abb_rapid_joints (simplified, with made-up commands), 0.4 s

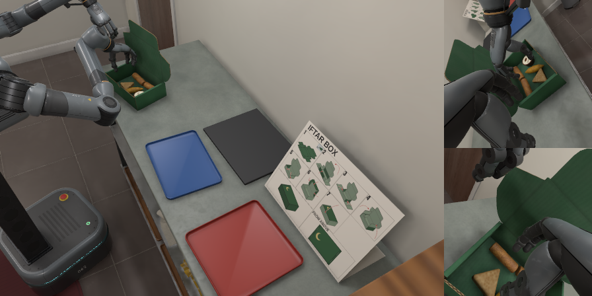R joints 49 32 -51 108 25 -91 63, 595 -21 127, 1 -4 -100, 100 5 1, 60, tips 16 6 124, 26 77 125, 6 90 125, -15 79 121. L joints 56 46 -30 92 88 -87 -49, 627 141 200, 17 9 -98, 1 100 9, 60, tips 16 -8 123, 27 -84 125, 6 -85 124, -16 -85 121. Torso joints 633. Base. Camera -158 -1345 1128, 50 47 -73, 69 -73 0
T_ROB_R: MoveAbsJ [49.0,31.5,-51.4,107.7,25.1,-91.1,62.6], v10, fine, tool0;
T_ROB_R: g_MoveTo 60.5;
T_ROB_R: Set_thumb [16.5,6.2,123.6];
T_ROB_R: Set_index [26.2,76.6,125.3];
T_ROB_R: Set_middle [5.6,89.7,124.6];
T_ROB_R: Set_ring [-15.4,78.8,121.4];
T_ROB_L: MoveAbsJ [55.7,46.5,-30.4,91.8,87.6,-87.0,-48.6], v10, fine, tool0;
T_ROB_L: g_MoveTo 59.8;
T_ROB_L: Set_thumb [16.5,-8.2,123.4];
T_ROB_L: Set_index [27.0,-84.4,124.8];
T_ROB_L: Set_middle [5.6,-84.6,124.5];
T_ROB_L: Set_ring [-16.0,-85.2,120.7];
Set_torso [632.9];
Set_base [0.0,0.0,0.0];

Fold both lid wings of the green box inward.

T_ROB_R: MoveAbsJ [49.2,38.4,-48.3,110.3,33.9,-83.5,44.3], v80, fine, tool0;
T_ROB_R: g_MoveTo 60.8;
T_ROB_R: Set_thumb [16.6,8.2,123.5];
T_ROB_R: Set_index [27.1,85.2,125.1];
T_ROB_R: Set_middle [5.6,86.1,124.6];
T_ROB_R: Set_ring [-15.9,84.8,121.4];
T_ROB_L: MoveAbsJ [62.4,41.8,-33.3,84.5,89.0,-91.6,-64.1], v80, fine, tool0;
T_ROB_L: g_MoveTo 60.0;
T_ROB_L: Set_thumb [16.6,-8.2,123.4];
T_ROB_L: Set_index [27.0,-84.7,124.8];
T_ROB_L: Set_middle [5.6,-84.6,124.4];
T_ROB_L: Set_ring [-16.0,-85.6,120.7];
